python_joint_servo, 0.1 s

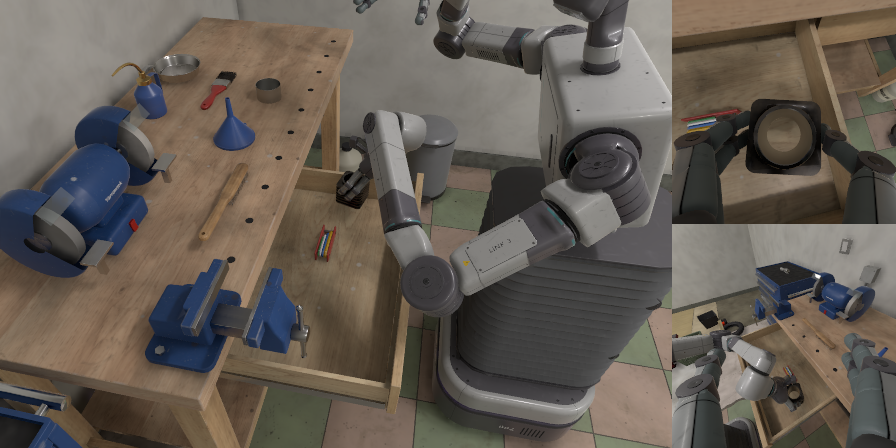R joints 82 41 -22 131 91 -80 111, 514 -68 537, 39 81 -43, 89 -45 -3, 126, tips 0 -75 146, 12 74 147, -12 74 147. L joints 67 27 -59 111 -144 92 -39, 570 6 117, 52 -12 -85, -24 -97 0, 65, tips 0 42 145, 12 -40 146, -12 -40 147. Torso joints 166. Camera 426 938 918, 14 -69 -71, -98 -20 0
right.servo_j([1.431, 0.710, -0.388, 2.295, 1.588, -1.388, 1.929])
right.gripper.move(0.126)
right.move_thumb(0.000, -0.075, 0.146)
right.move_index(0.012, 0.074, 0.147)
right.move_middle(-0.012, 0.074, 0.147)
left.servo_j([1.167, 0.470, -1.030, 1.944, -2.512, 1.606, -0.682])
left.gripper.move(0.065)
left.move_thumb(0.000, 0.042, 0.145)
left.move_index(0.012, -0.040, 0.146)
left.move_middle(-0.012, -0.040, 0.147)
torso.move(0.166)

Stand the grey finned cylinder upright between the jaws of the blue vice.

right.servo_j([1.428, 0.710, -0.389, 2.296, 1.587, -1.387, 1.928])
left.servo_j([1.230, 0.506, -0.960, 1.974, -2.418, 1.679, -0.705])
left.gripper.move(0.051)
left.move_thumb(0.000, 0.007, 0.135)
left.move_index(0.012, -0.011, 0.140)
left.move_middle(-0.012, -0.011, 0.140)
